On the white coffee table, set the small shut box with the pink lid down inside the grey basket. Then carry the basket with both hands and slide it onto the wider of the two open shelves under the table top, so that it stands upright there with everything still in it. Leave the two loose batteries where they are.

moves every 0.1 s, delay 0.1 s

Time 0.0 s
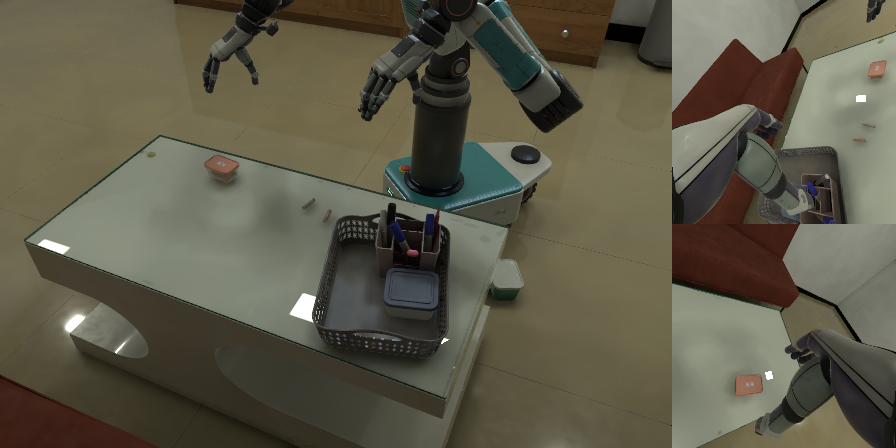C541 R431663574500600500407500464093t515490622i521603619m504605623r487605619l472601598e451639663 L521638500500600500593500536093t515510622i521397619m504395623r487394619l472398598e604645513

hold
R500499500 Le495505500
Le488512500
Le482517501
Le479517501
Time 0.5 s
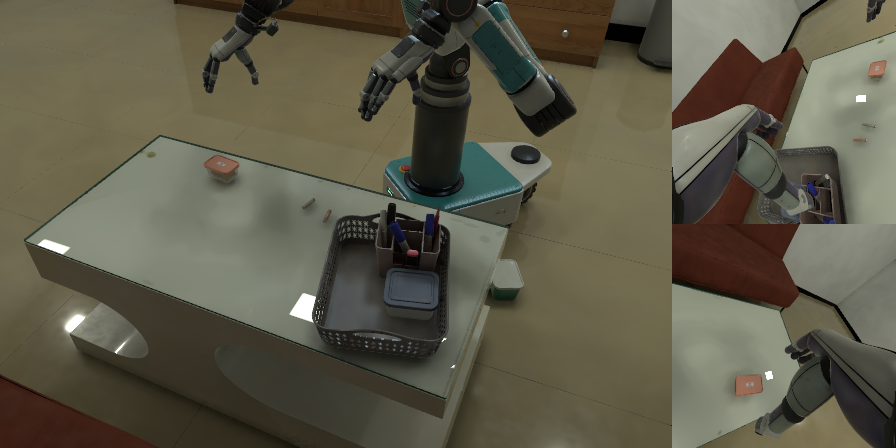C541 R431663574500600500407500464093t515490622i521603619m504605623r487605619l472601598e451639663 L521638500500600500593500536093t515510622i521397619m504395623r487394619l472398598e599649513

Le478517501
Le477516502
L501499500e476516502
R499499504499500499500 L497500503t500497500i500502501m500503500r500503500l500502501e481511501
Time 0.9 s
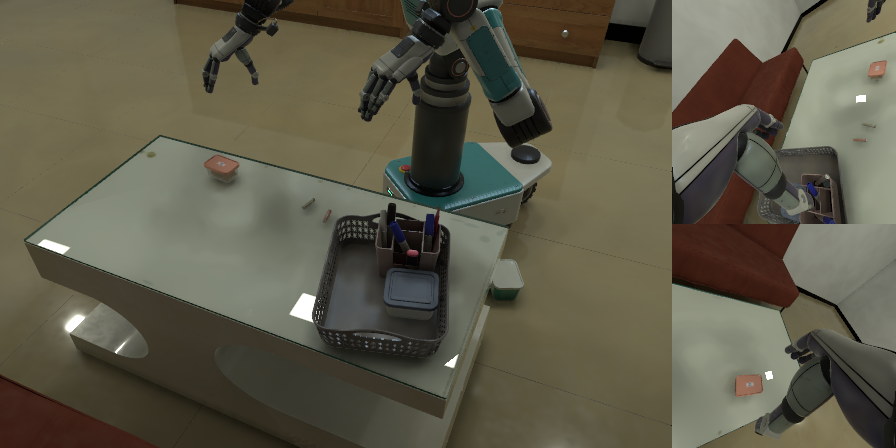C541 R431663574500600500407500463093t515490622i521603619m504605623r487605619l472601598e451639663 L521638500500600500593500536093t515510622i521397619m504395623r487395619l472399598e589657514

R496499511497499496500 L488503509500498500500t500495500i500504501m500505500r500505500l500503502e495500498
R493497518495498494500 L479506515500496500500i500504501m500505500r500505500e510486494
R492496524494498492500 L471509520500495500500t500495500i500503501m500505500r500505500e518472487
R490496527494498491500 L465511523500495500500t500496500i500501500m500505500r500504500l500503501e514463481
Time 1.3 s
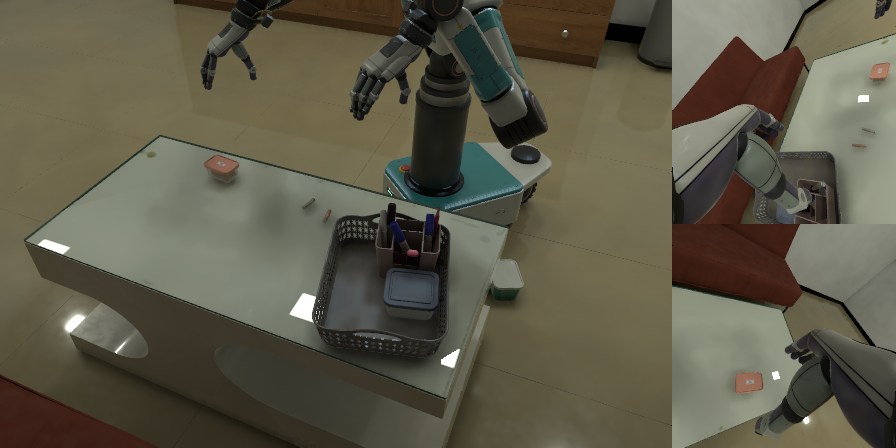C541 R429662581508599494408505461093t515490622i521603619m504605623r487605619l472601598e451640673 L513641506500600500591500541089t515504622i521401620m504401623r488400620l472401600e591651511

R489496529493498490500 L460513526500494500500r500503500l500503502e496464478
R489496529492498490500 L460513527500494501500t500498500i500503501l500502501e482470479
R490497526493498491500 L464511525500495502500t500496500i500502500e477473482
R491496523494498492500 L469509522500495502500t500499500i500501500l500499499e472480486
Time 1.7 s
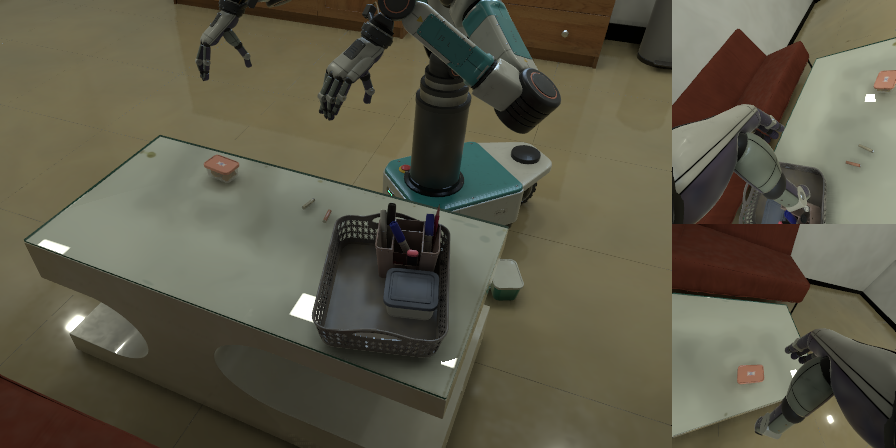C541 R425661593522596483411514457093t515490622i521603619m504605623r487605619l472602598e453641687 L496646517501600500588499548082t515501622i521403621m504404623r488403620l472404601e586636502

R490496524494499492500 L468510521501494501500t500499500i500501500l500501500e457505494
R489497528493498490500 L462512524501494501500t500501500l500501500e441526503
R488496530493498490500 L457513528500494501500e437521505
R488496531492498490500 L457513530500494501500l501501501e441509506
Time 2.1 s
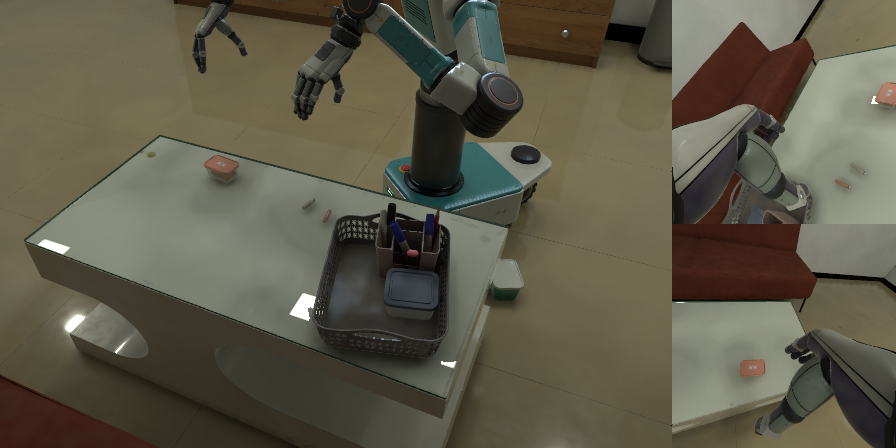C541 R421659604536590475414521453093t515490622i521603619m504605623r487605619l472602598e457641699 L481652528501600500583499556081t515500622i521404621m504404623r488403620l472405601e563642501

R488496531492498489500 L458513529500494501500e444503509
R488497531492497489500 L458514528500494500500e447504512
R488496530492497490500 L458514528500493500500l500499500e449500514
R489496530493498490500 L459513528500493501500e451502519
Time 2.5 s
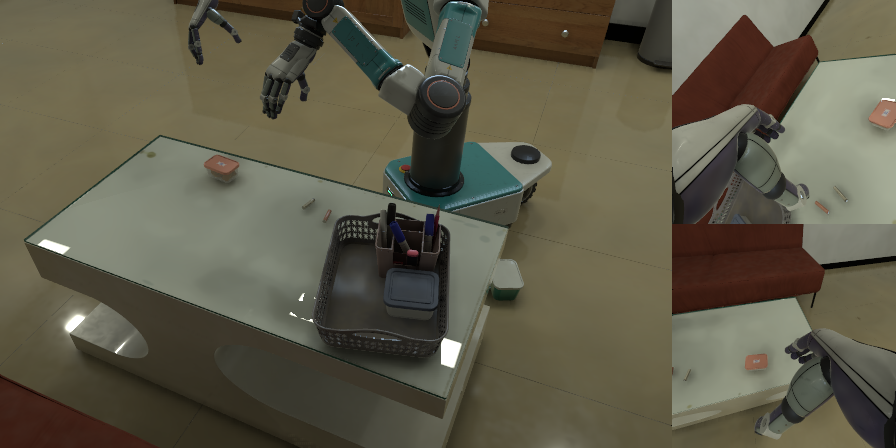C541 R416657617550579466420528447093t515490622i521603619m504605623r487605619l472602598e461641708 L462658540501600500577499564081t515500622i521404621m504404623r488403620l472406602e539643507

R490497529493498490500 L459512528500494501500
R490498526493498491500 L458514528500494501500
R492497522494498492500 L458514528500494501500
R494498518496499493500 L459513528500493501500
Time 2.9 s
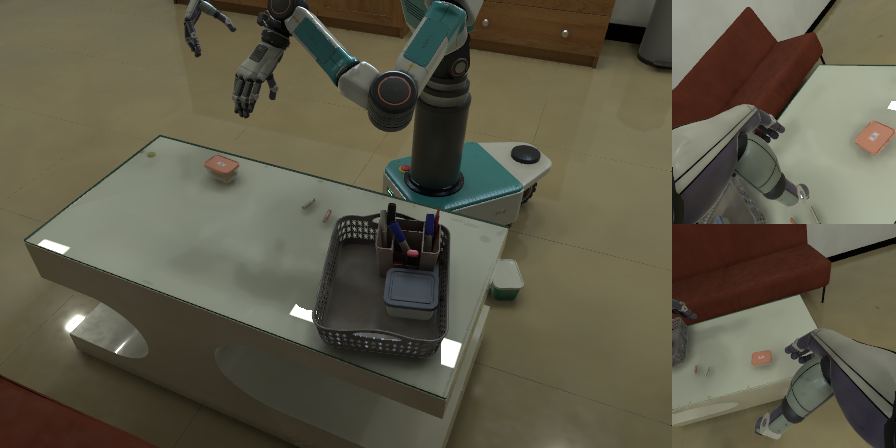C541 R413656628561568459426532442093t515490622i521603619m504605623r487605619l472602598e463641712 L444664553500600500570499571081t515500622i521404621m504404623r488403620l472405602e519646520

R495498512497499496500 L459513528500493500500
R498499506 L458513528500494501500e465498535
L460514526500494501500e469496534
L463512524500494501500
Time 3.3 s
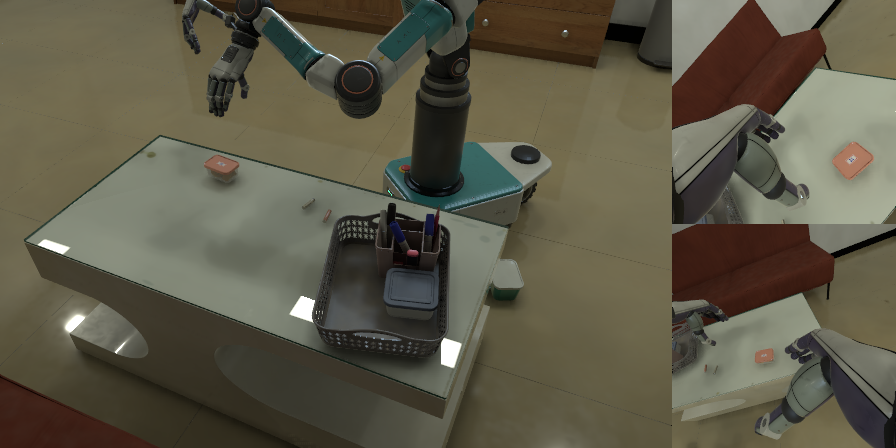C541 R412655632564564458427533440093t515490622i521603619m504605623r487605619l472602598e463641712 L426670565501600500562500578081t515500622i521404621m504404623r488403620l472405602e504646535

L467511522500495501500
L473509518500496501500
L483506511
L493502504500499501500
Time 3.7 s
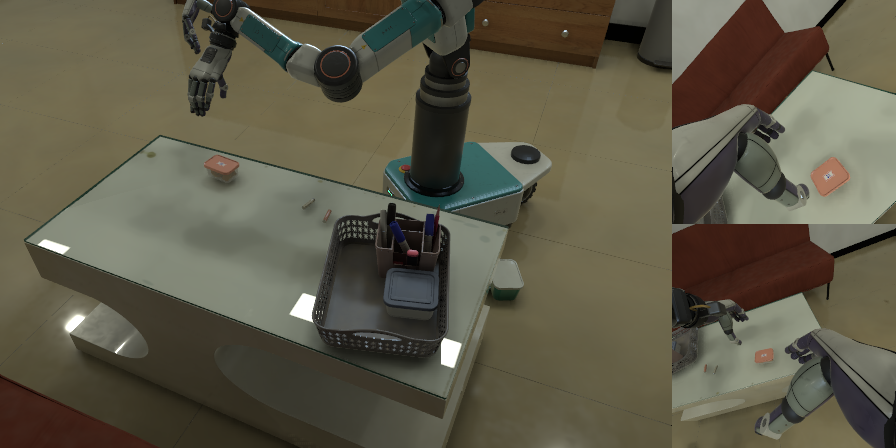C541 R412655632564565458427533440093t515490622i521603619m504605623r487605619l472602598e463640712 L414674573500600500558500582081t515500622i521404621m504404623r488403620l472405602e496644548

hold
hold
R500500500
R500505500500500499500e499507498 L500505500e501511504
R500513500e499518496 L500513500501500499500e501527509
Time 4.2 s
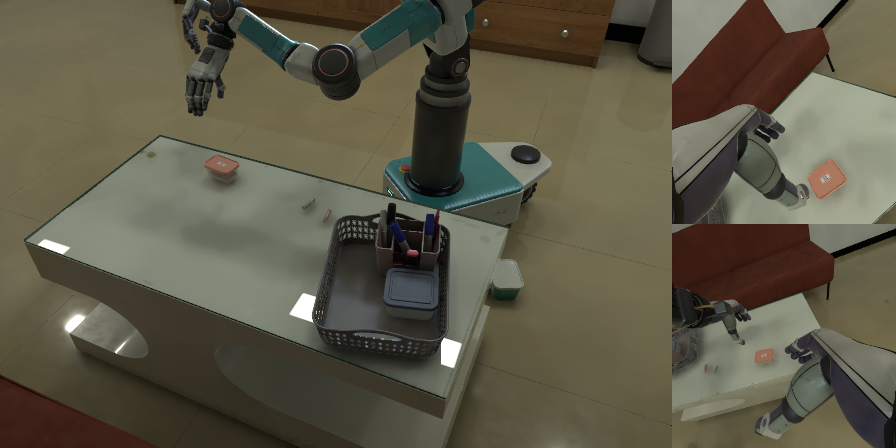C541 R411655632564565458427533440093t515490622i521603619m504605623r487605619l472602598e463641712 L414674573500600500557501582081t515500622i521404621m504404623r488403620l472405602e496646549

R500521500e498527496 L500522500e500539511
R500526499501500499500e498531497 L500526500e500543511
R500527499e498531498 L501528500e501543511
R500523500e498528500 L500524500e499537509
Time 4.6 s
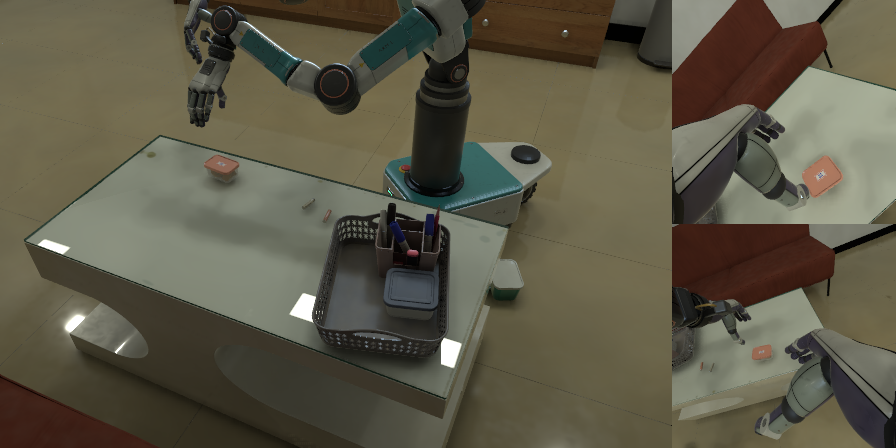C541 R411666631565564459428535440093t515490622i521603619m504605623r487605619l472602598e462654710 L414684573501600501557499582081t515500622i521404621m504404623r488403620l472405602e496664554

R501519501e498525501 L500519500e498533507
R501519501e498525501 L501519500e498532508
R500519500e498524501 L501520501e498532508
R500518500e497524501 L500518501e497531508
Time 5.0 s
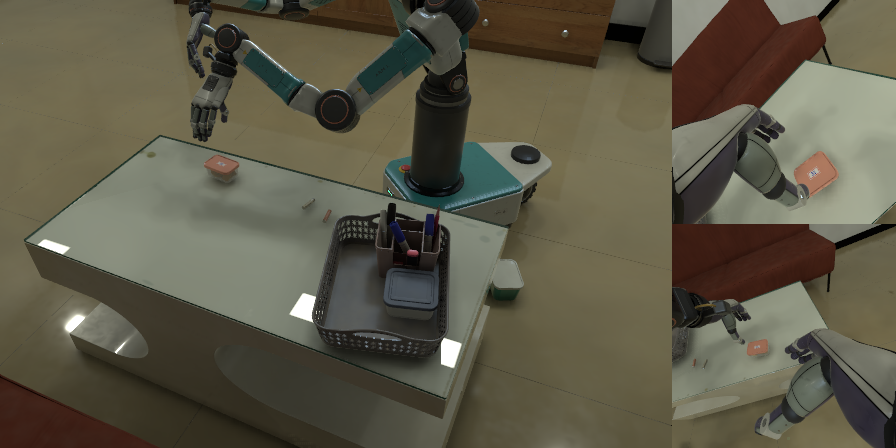C541 R411675632565564459428535441093t515490622i521603619m504605623r487605619l472602598e461665711 L414694573501600501557499582081t515500622i521404621m504404623r488403620l472405602e496678557

R501517500e497524501 L500517500e497531509
R501517500e497524501 L500516500e498532512
R501512500499500501500e496522502 L500512500e497531514
R501505500e496516501 Le497523515
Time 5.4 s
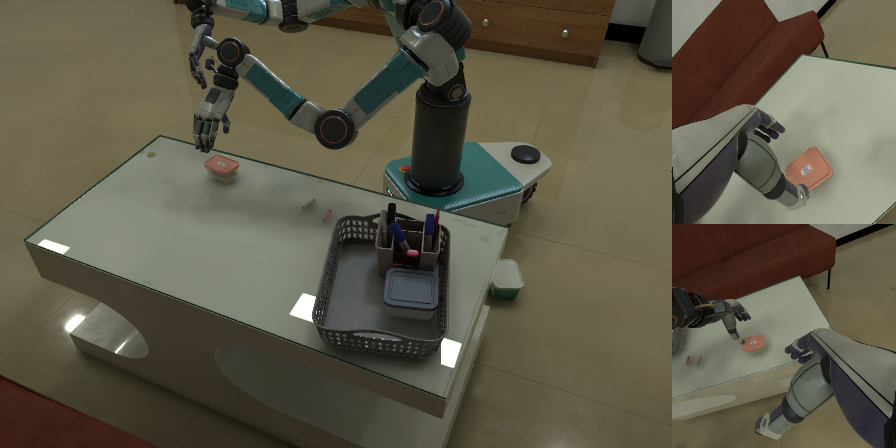C541 R412684632565564458427534440093t515490622i521603619m504605623r487605619l472602598e460676712 L414702573501600501557499582081t515500622i521404621m504404623r488403620l472405602e495692562

R501499500 L501499500499500501500
hold
hold
hold
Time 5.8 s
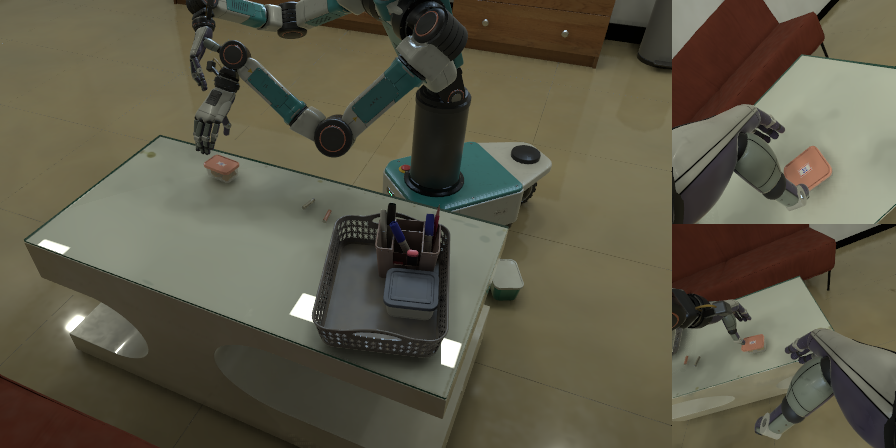C541 R412683632564564458427534440093t515490622i521603619m504605623r487605619l472602598e459677712 L414702573500600500557500582081t515500622i521404621m504404623r488403620l472405602e494694564

R500501500
L500505500t500497500i500503501m500503500r500503500l500502501
L500514500e504503495
L501523500t500498500e506503488
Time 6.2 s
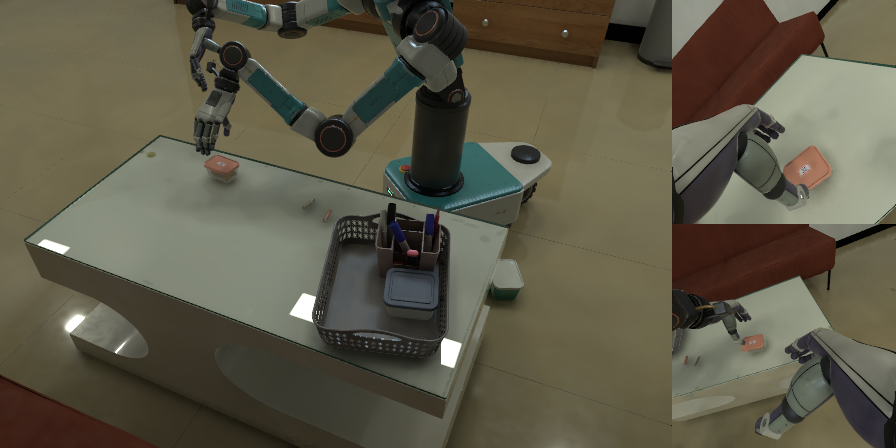C541 R412684632564564458427534440093t515490622i521603619m504605623r487605619l472602598e459677712 L414705573500600500558500582077t515499622i521406622m504406623r488406620l472406602e495695563

L501527500e507503485
L501527500e508505491
L501525500
L501520500
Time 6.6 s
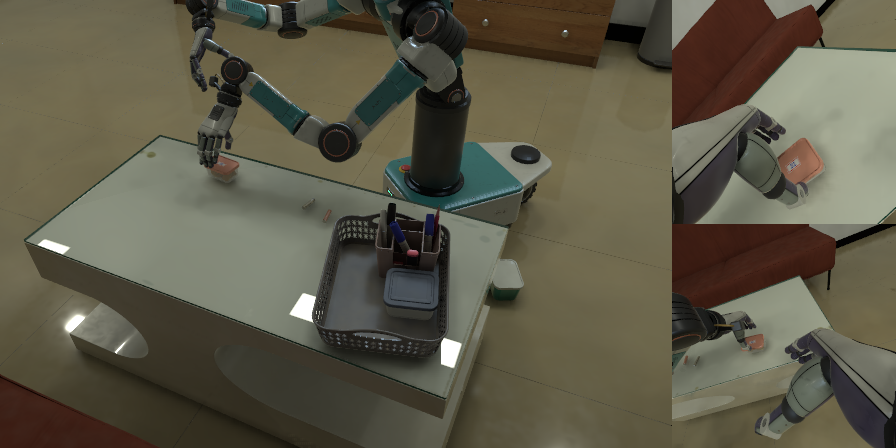C541 R412684632564564458427534440093t515490622i521603619m504605623r487605619l472602598e459677712 L414716573500600500557500582076t515498622i521407622m504407623r488406620l472407603e499697559

L500515500
L500510500
hold
hold
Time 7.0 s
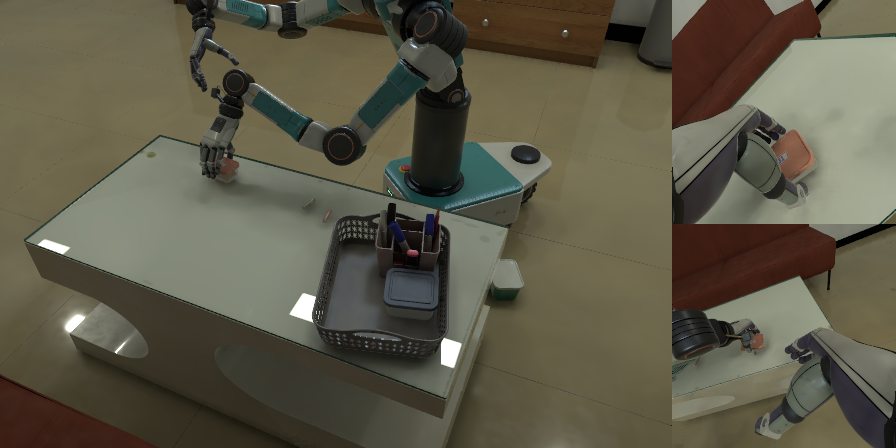C541 R412684632564564458427534440093t515490622i521603619m504605623r487605619l472602598e459677712 L414721573500600500557500582076t515498622i521407622m504407623r488406620l472407603e500699560

hold
hold
hold
L501499500
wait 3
Lt500498500i500503501m500503500r500503500l500503501
Lt500494500i500507501m500507500r500506500l500506502
Lt500491500i500510501m500510500r500509500l500508503
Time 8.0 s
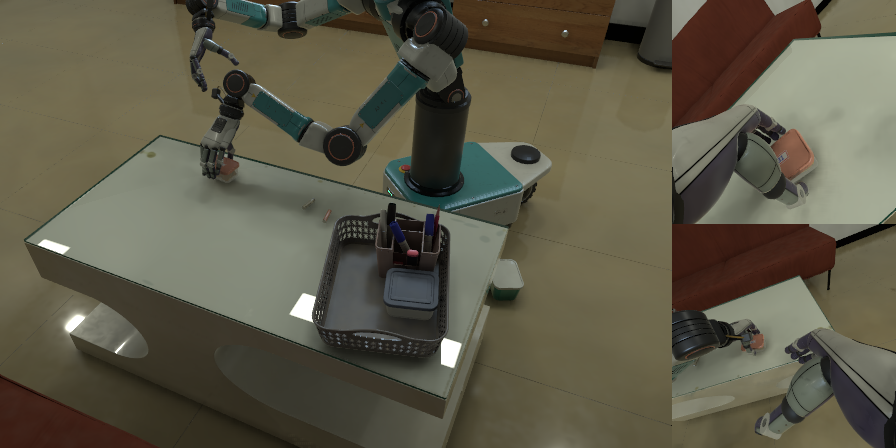C541 R412684632564564458427534440093t515490622i521603619m504605623r487605619l472602598e459677712 L414721573500600500558500582073t515497622i521409622m504408623r488408620l472409603e500699560

Lt500490500i500511500m500511500r500511500l500506502
Lt500491500i500511500m500511500r500511500l500506502
Lt500497500i500498500m500505500r500505500l500507502
Lt500502500i500501500m500499500r500504500l500507501
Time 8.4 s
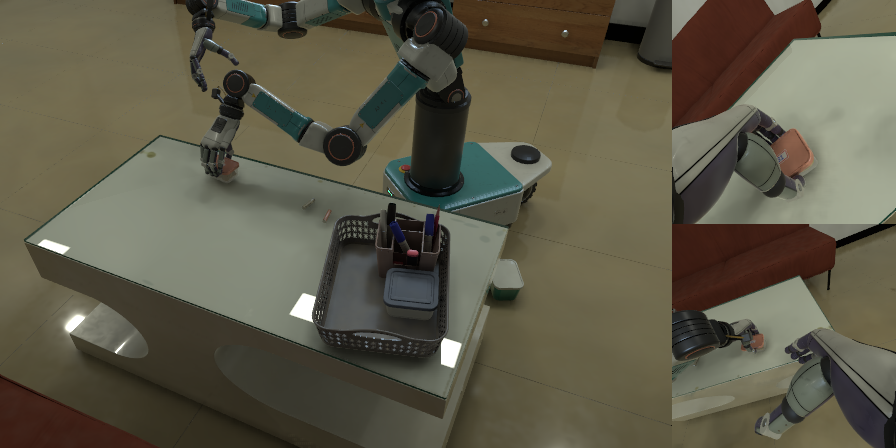C541 R412684632564564458427534440093t515490622i521603619m504605623r487605619l472602598e459677712 L414721573500600500557500582056t515491622i521419623m504421623r488420620l472418606e500699560

Lt500496500i500504500m500499500r500501500
Lm500501500
Lt500493499i500506500m500504499r500501500l500502501
Lt500493499i500507500m500505499r500502500l500504501
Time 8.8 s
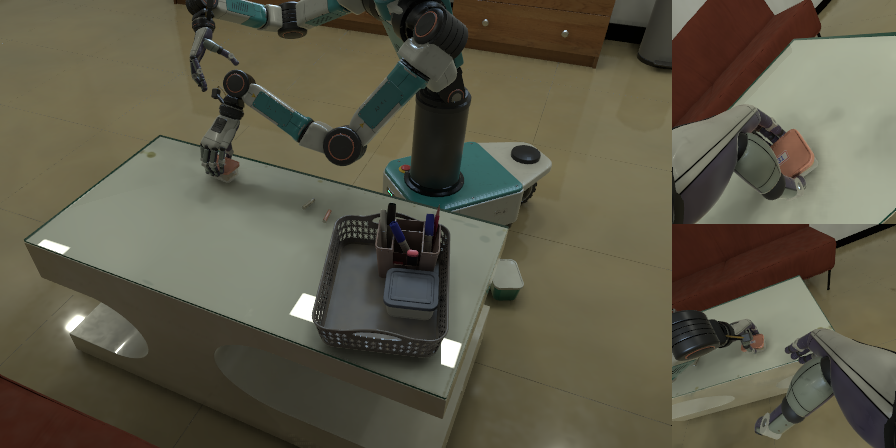C541 R412684632564564458427534440093t515490622i521603619m504605623r487605619l472602598e459677712 L414721573500600500557500582056t516490623i521419623m504420623r488420620l472423607e500699560

Li500508500
hold
Lt499493499r500502499l501500500
hold
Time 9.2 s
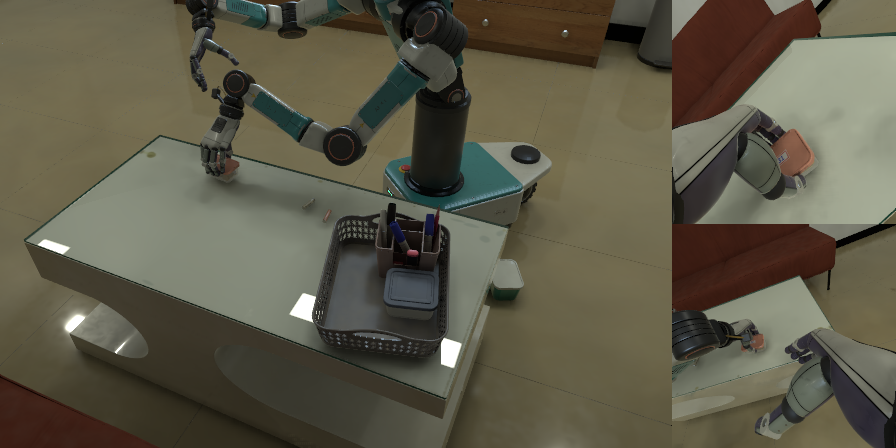C541 R412684632564564458427534440093t515490622i521603619m504605623r487605619l472602598e459677712 L414721573500600500558500582054t516490623i521420623m504421623r488421620l472425608e500699560

hold
hold
hold
hold
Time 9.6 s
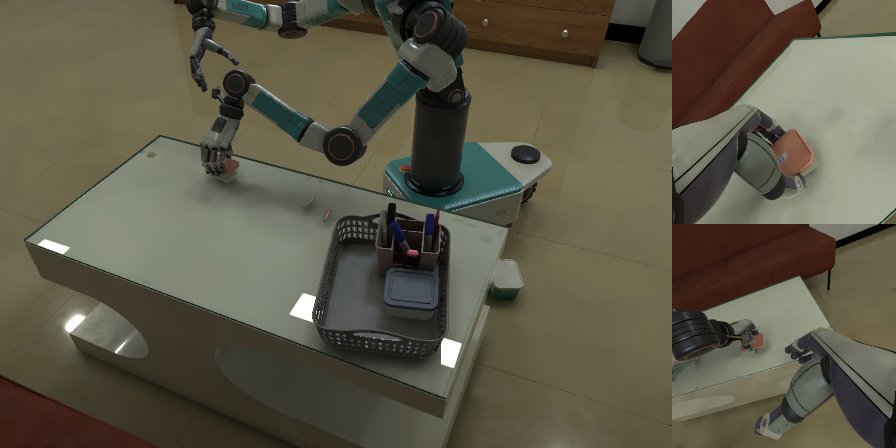C541 R412684632564564458427534440093t515490622i521603619m504605623r487605619l472602598e459677712 L414721573500600500557500582054t516490623i521420623m504421623r487421619l473425608e500699560

hold
L500499500t498493499m500503500r500501500
hold
hold
hold
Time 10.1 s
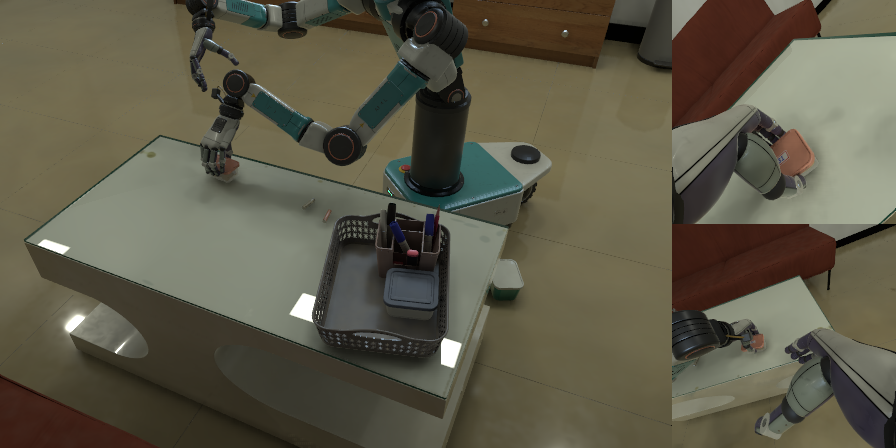C541 R412684632564564458427534440093t515490622i521603619m504605623r487605619l472602598e459677712 L414721573500600500557500582054t516490623i521420623m504421623r487421619l473425608e500699560

hold
Ll499500500e497495490
L500499501e493487478
Le491482473
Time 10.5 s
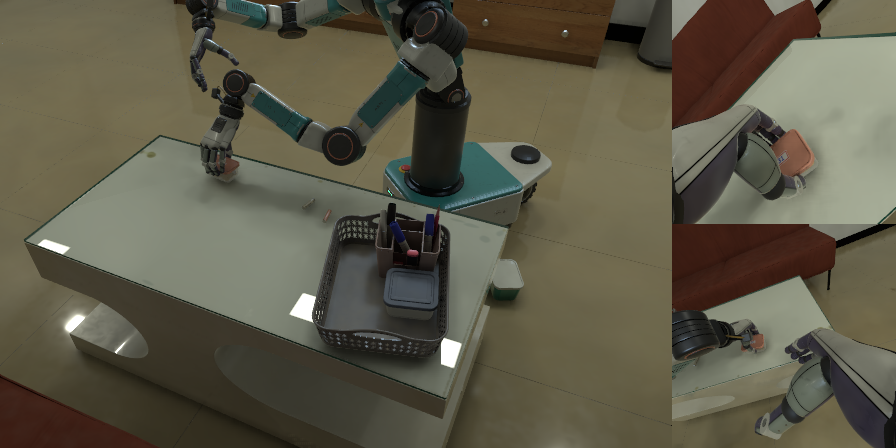C541 R412684632564564458427534440093t515490622i521603619m504605623r487605619l472602598e459677712 L414721573500600500557500582054t515490623i521420623m504421623r487421619l472424608e499696555

Le490479473
Le490477475
Le490476477
Le490475480
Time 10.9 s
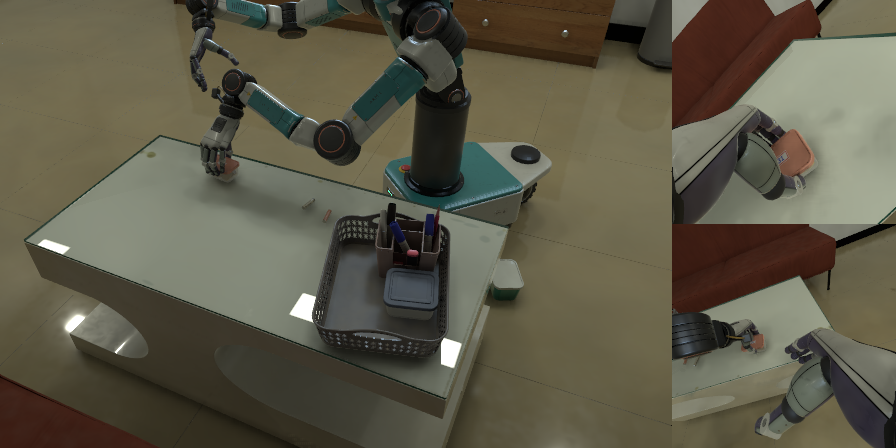C541 R412684632564564458427534440093t515490622i521603619m504605623r487605619l472602598e459677712 L414721573500600500557501582054t515490623i521420623m504421623r487421619l472424608e494687544

Le493481486
hold
hold
hold
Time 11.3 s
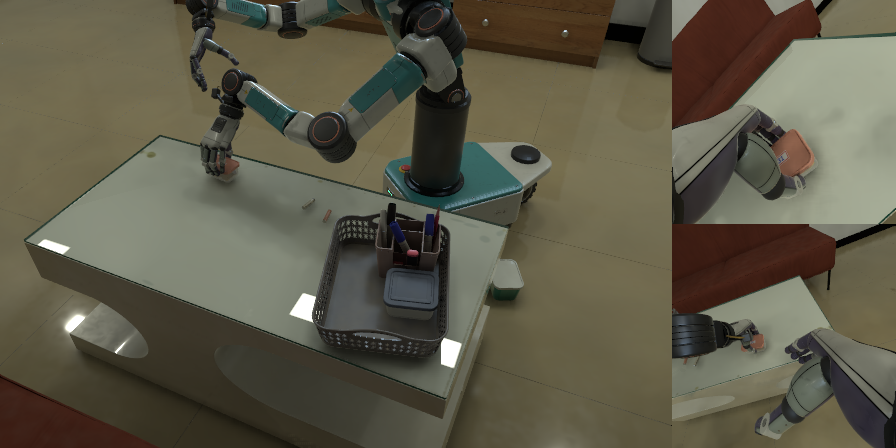C541 R412684632564564458427534440093t515490622i521603619m504605623r487605619l472602598e459677712 L414721573500600500557500582054t515490623i521420623m504421623r487421619l472424608e492682541

hold
hold
hold
hold
hold
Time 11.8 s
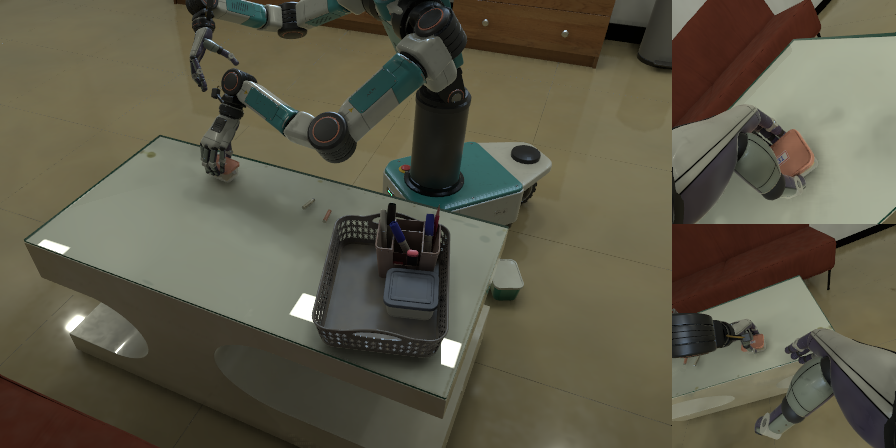C541 R412684632564564458427534440093t515490622i521603619m504605623r487605619l472602598e459677712 L414721573500600500557500582054t515490623i521420623m504421623r487421619l472424608e492682541

hold
hold
hold
hold
hold
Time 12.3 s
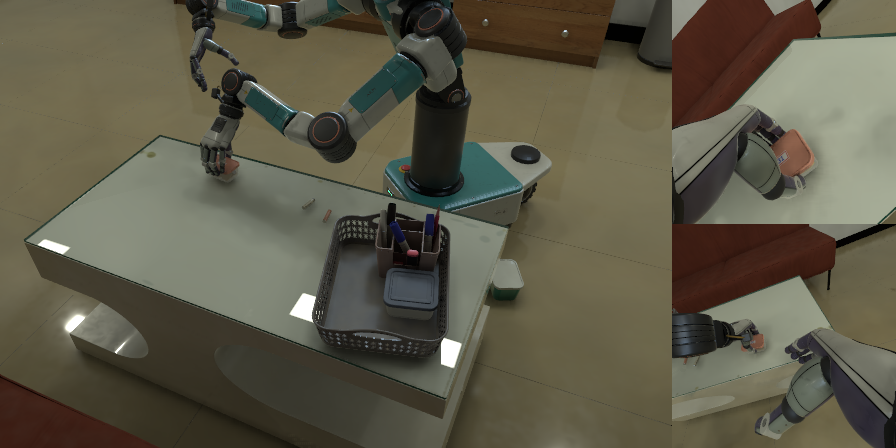C541 R412684632564564458427534440093t515490622i521603619m504605623r487605619l472602598e459677712 L414721573500600500558500582054t515490623i521420623m504421623r487421619l472424608e492682541

hold
hold
hold
hold
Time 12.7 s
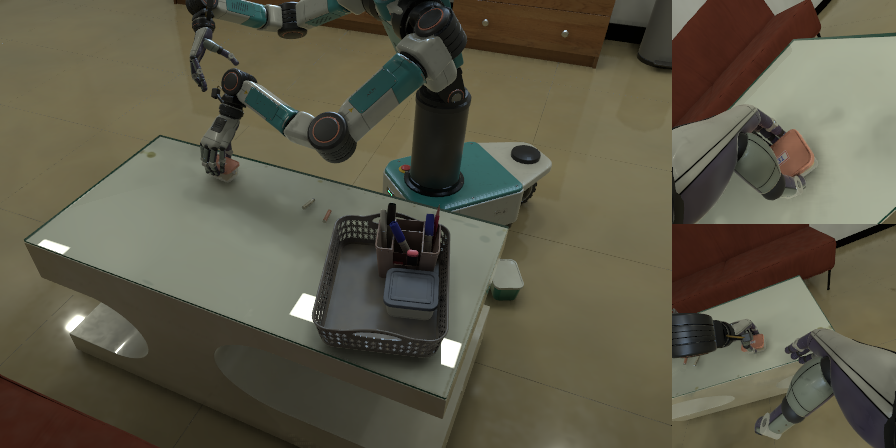C541 R412684632564564458427534440093t515490622i521603619m504605623r487605619l472602598e459677712 L414721573500600500558500582054t515490623i521420623m504421623r487421619l472424608e492682541

hold
hold
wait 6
Lt500492498l501500500
hold
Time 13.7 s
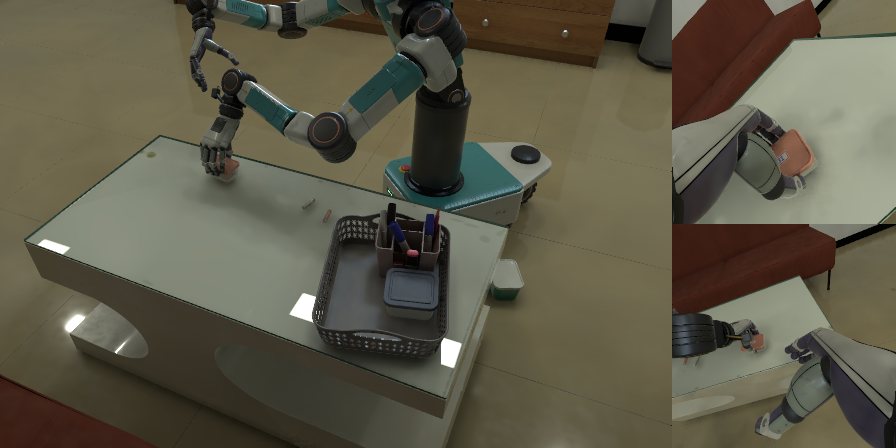C541 R412684632564564458427534440093t515490622i521603619m504605623r487605619l472602598e459677712 L414721573500600500558500582054t515490623i521420623m504421623r487421619l472424608e492682541

L501496499
L503488498
L505478496
L507470492500501500500i499508499m500504499l500501500
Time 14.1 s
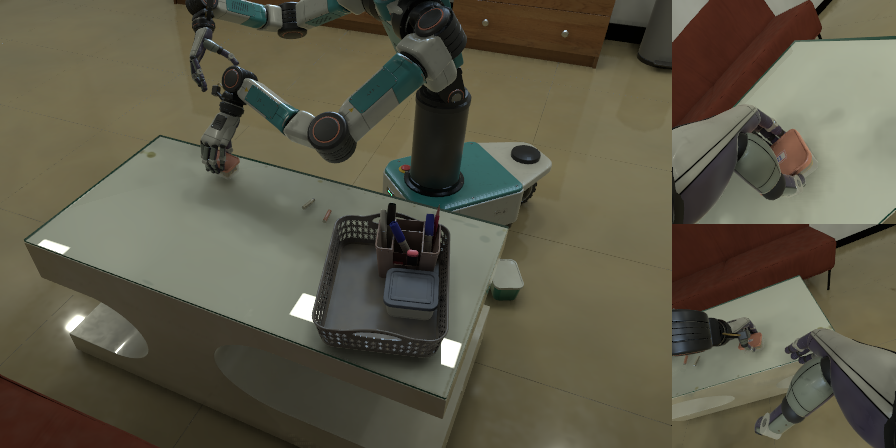C541 R412684632564564458427534440093t515490622i521603619m504605623r487605619l472602598e459677712 L415716572500600500558500582052t516488623i521421623m504422623r487421619l473424607e492681539

R502499495 L512466485
R507499485499499498500 L519466477500502499500e510488473
R513499474497499496500 L524471468500503500500t498494499i500507500l500503500e518489465
R517499465496499495500 L528481460500503500500e528493462
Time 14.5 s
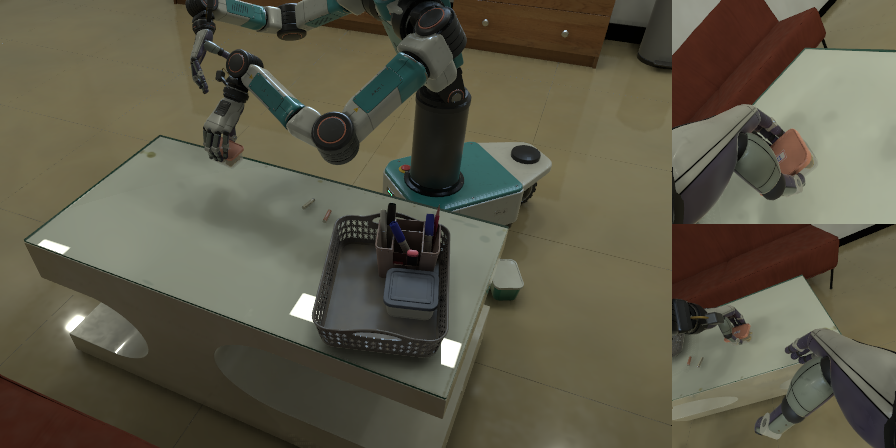C541 R414683625567561457429535439093t515490622i521603619m504605623r487605619l472602598e458679708 L423702563499600500560500580051t516488623i520421623m504422623r487421619l472425607e497676528

R519498459496499495500 L530489457500503499500e535495462
R521498455495499494500 L531492456500504499500e539495463
R522499455495499494500 L531494456500504499500e541494465
R523499455495499494500 L530494456500503500500e544492467
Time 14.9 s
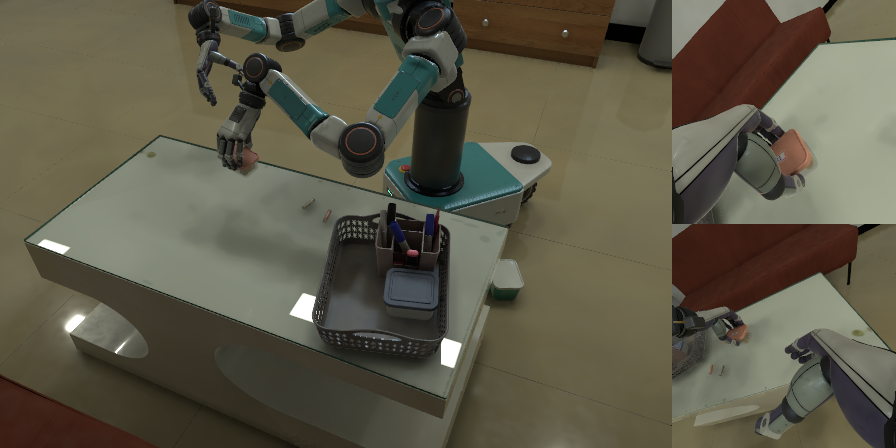C541 R423683606572552455433537435093t515490622i521603619m504605623r487605619l472602598e457685698 L436699543500600500565500576051t515488623i521421623m504422623r487421619l472427607e513674512

R523498455495499494500 L530493456500503500500e546488470
R524498455495499493500 L531493456500503500500e548486473
R525498455495499493500 L531494456500503499500e549484476
R526499456495499494500 L531494456500503499500e550480479
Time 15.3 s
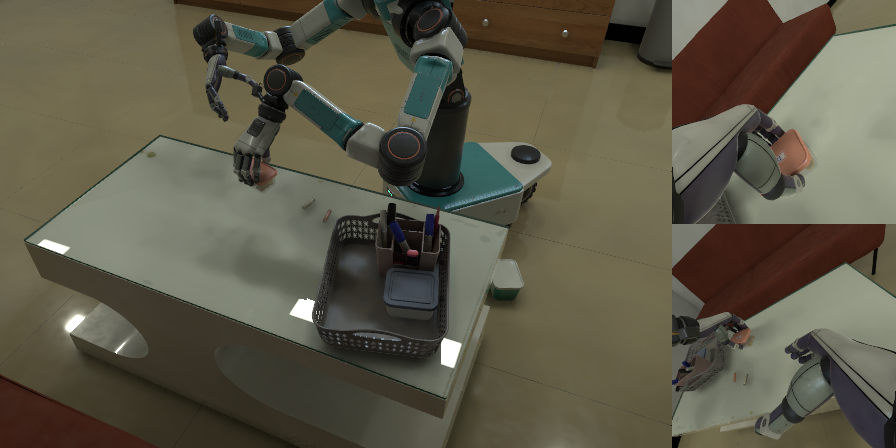C541 R435682584579540453439538430093t515490622i521603619m504605623r487605619l472602598e456690685 L450696521500600500568500573051t515488623i521421623m504422623r487421619l472427607e534668499

R526499456495499494500 L530493456500503500500e551477482
R527499456495499494500 L530494456500503500500e552474485
R526499457495499494500 L531495456500504500500
R527498457495499494500 L531494456500504500500
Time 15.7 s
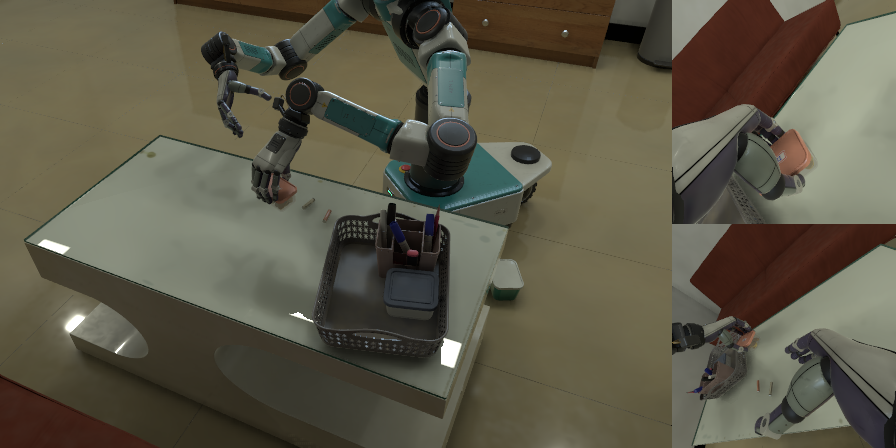C541 R445681567582530452444538427093t515490622i521603619m504605623r487605619l472602598e458695671 L461694504500600500572500570051t515488623i521421623m504422623r487421619l472427607e557657492

R528498457496499495500 L530495456500504500500
R529499458496499495500 L530496456500503500500
R530498458496499495500e503500476 L530496455500502500500
R530499458496499495500e496492482 L530496455500502500500
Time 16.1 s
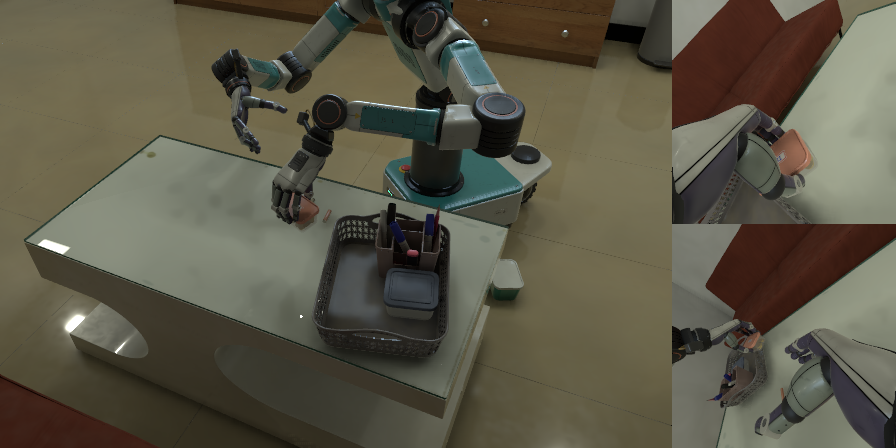C541 R457680548586520453448538423093t515490622i521603619m504605623r487605619l472602598e461697658 L474692485500600500575500566051t515488623i521421623m504422623r487421619l472427607e576641492

R529499459496500495500e499494478 L531497456500502500500
R530499460496500495500e509501472 L531498456500502500500
R531499460496500495500e515504467 L530499455500502500500
R532498460496499495500e517503466 L530498455500502500500
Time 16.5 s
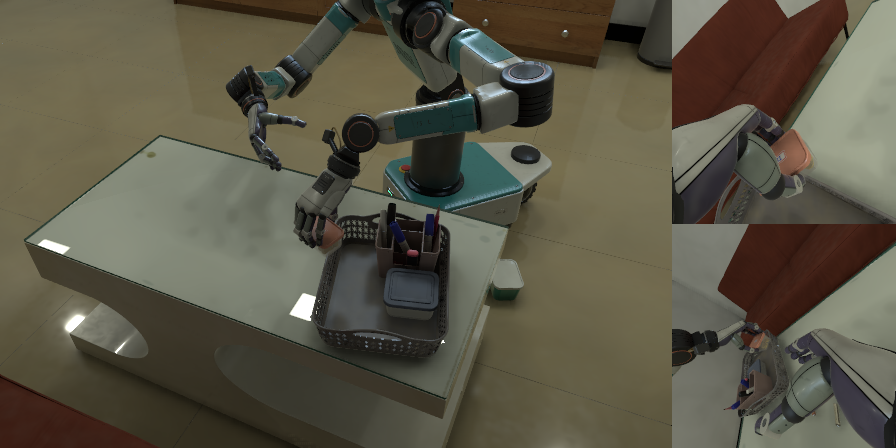C541 R470680529587511453452537420093t515490622i521603619m504605623r487605619l472602598e463696646 L487692465500600500577500563051t515488623i521421623m504422623r487421619l472427607e586628495

R532499461496499495500e513499469 L529499457
R531499463496500495500e503491475 L526500461499501500500
R527499467497500496500e496485480 L522500466499502500500
R522499473498500497500e494484483 L519499472
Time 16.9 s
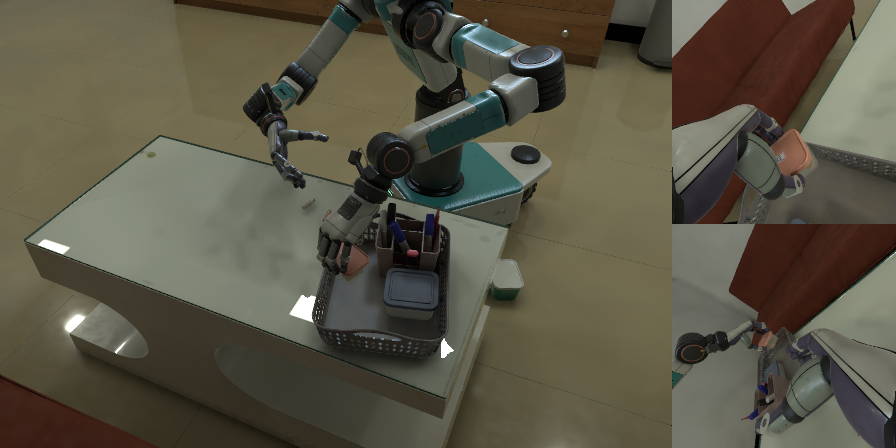C541 R483679513589502454456535417093t515490622i521603619m504605623r487605619l472602598e465693634 L498692448500600500579500561051t515488623i521421623m504422623r487421619l472427607e589624497

R515499481498500498500e495488488 L513499481500501500500
R507499492e497494495 L506499492
hold
R499499501
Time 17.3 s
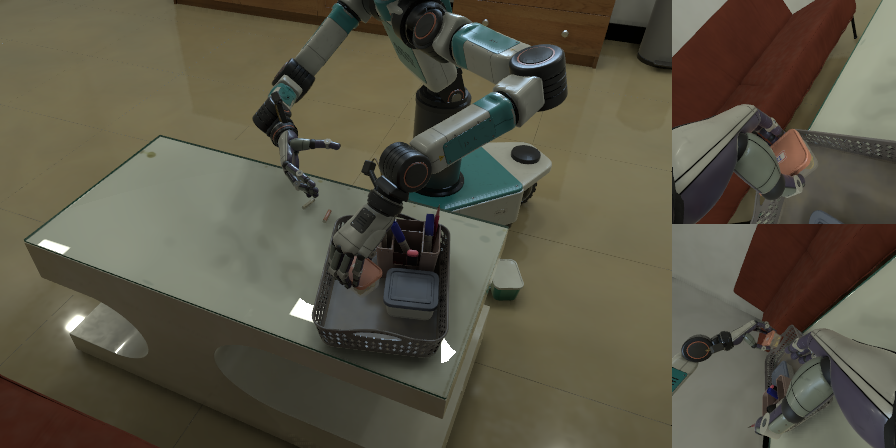C541 R487679508589499454457535417093t515490622i521603619m504605623r487605619l472602598e464690631 L501692442500600500580500561051t515488623i521421623m504422623r487421619l472427607e589624497

hold
hold
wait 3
R500499500 L500510500
L500522500
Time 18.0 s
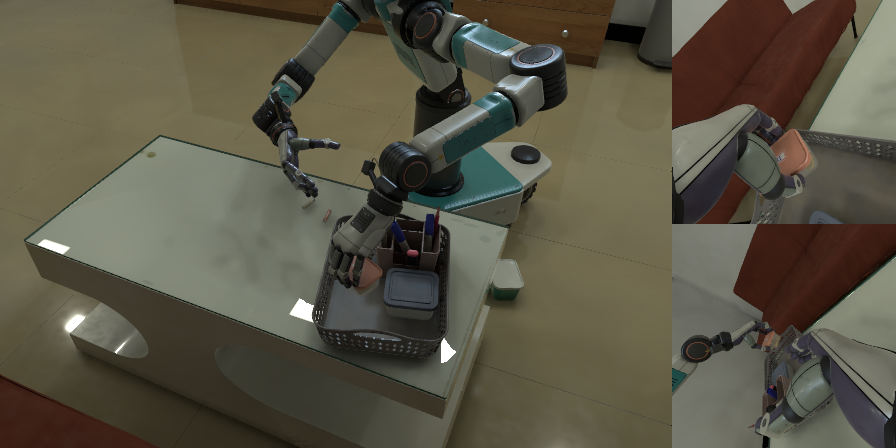C541 R487679508589499454457535417093t515490622i521603619m504605623r487605619l472602598e464689631 L501692442500600500580500561051t515488623i521421623m504422623r487421619l472427607e589624497

R500499500 L500530500
L500533500
L500534500
L500534500
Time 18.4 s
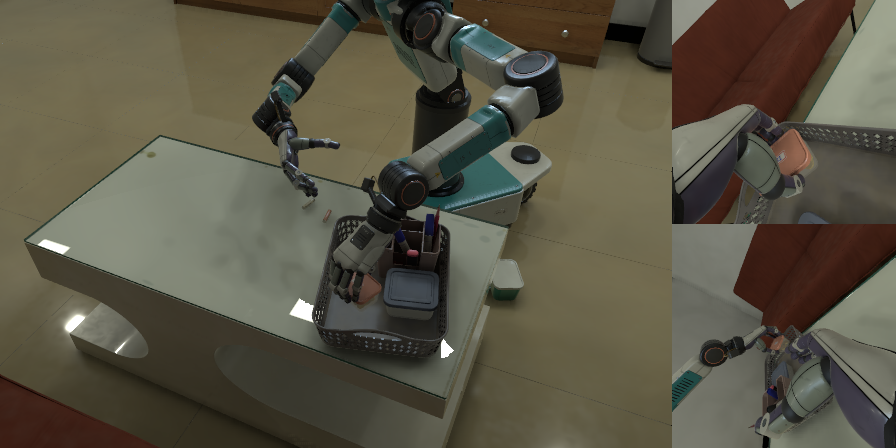C541 R487679508589499454457535417093t515490622i521603619m504605623r487605619l472602598e464689631 L501706442500600500580500561051t515488623i521421623m504422623r487421619l472427607e586629495

L500529500
L501524500
L500517500
L500510500
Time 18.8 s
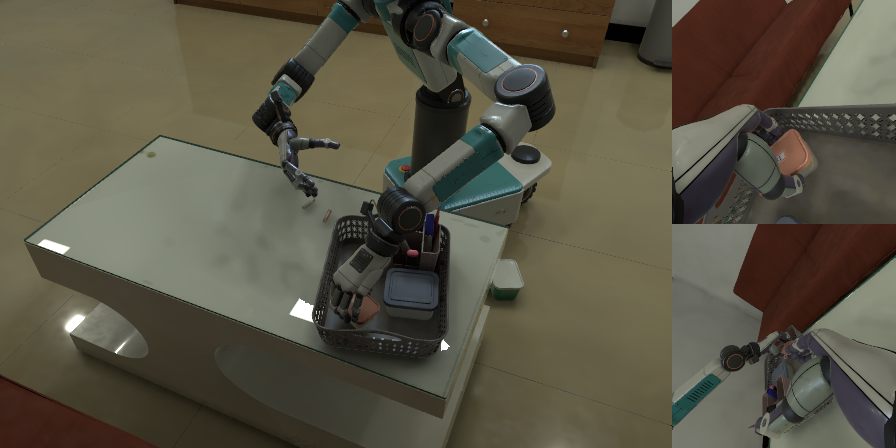C541 R487679508589500454457535417093t515490622i521603619m504605623r487605619l472602598e464689631 L501718442500600500580500561051t515488623i521421623m504422623r487421619l472427607e583634494

L500505500
hold
hold
hold
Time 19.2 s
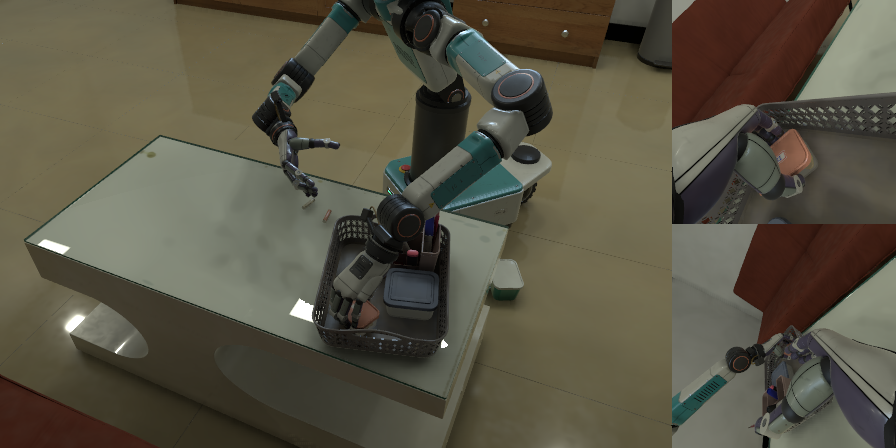C541 R487679508589499454457535417093t515490622i521603619m504605623r487605619l472602598e464689631 L501720442500600500580500561051t515488623i521421623m504422623r487421619l472427607e583635494

Lt500496499i500503500m500502500r500501500l500500501
Lt501500500i500501500m500501500r500501500
Lt500501500i500499500m500499500r500499500l500499500
Ll501501500
Lt499501500i500499500m500499500r500498500
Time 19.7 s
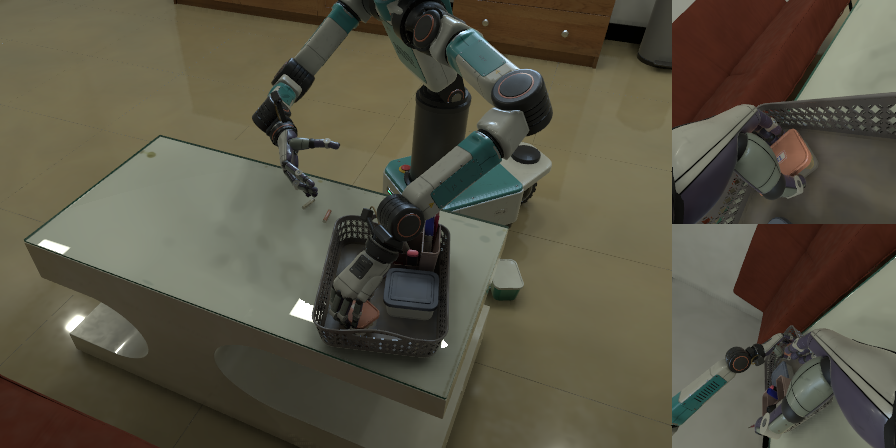C541 R487679508589499454457535417093t515490622i521603619m504605623r487605619l472602598e464689631 L501720442500600500580500561054t516490623i521420623m504421623r487420619l473427608e583635494

Lt500501500i500499500m500498500r500498500l501500500
Lt500505499i500495500m500495500r500494500l500496499
Lt500506499i500492500m500490500r500491500l500491498
Lt499506499i500491499m500490499r500491500l499487497
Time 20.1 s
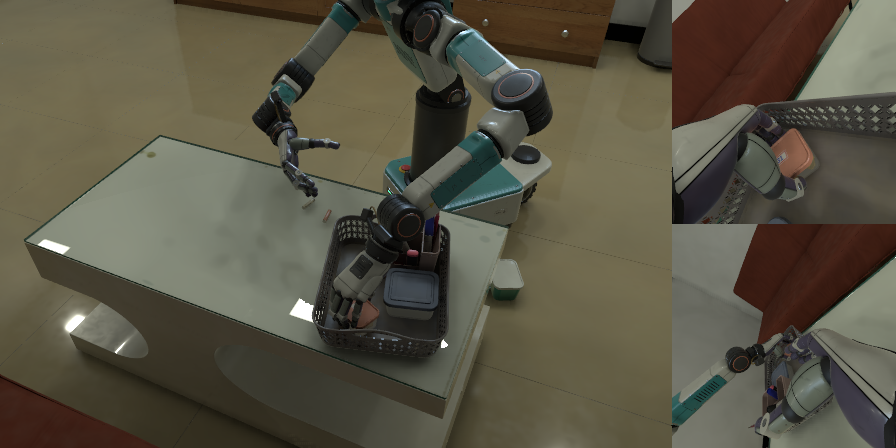C541 R487679508589499454457535417093t515490622i521603619m504605623r487605619l472602598e464689631 L501720442500600500580500561064t516494622i521415623m504416623r487415619l473423607e583635494

Lt499502500m500493500r500494500l499486497
Lm500497500l499490497
hold
hold
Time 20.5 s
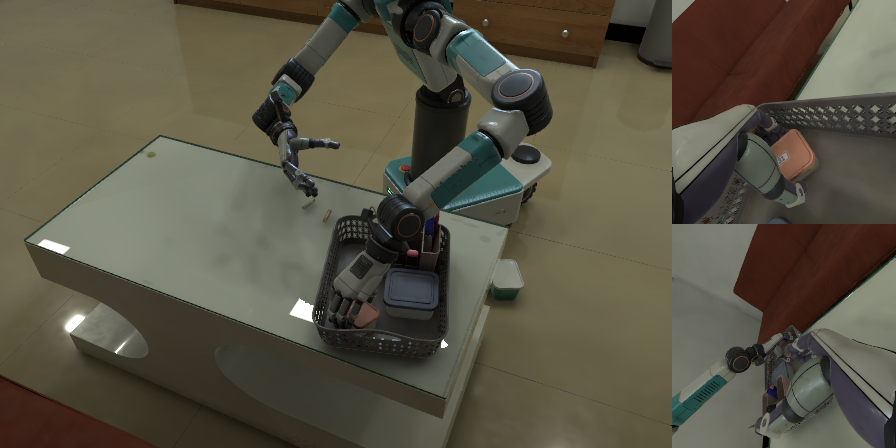C541 R487679508589499454457535417093t515490622i521603619m504605623r487605619l472602598e464689631 L501720442500600500580500561072t515496622i521409622m504409623r487409619l472409603e583635494

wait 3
L500496500
L500489500
L501485500
L500485500
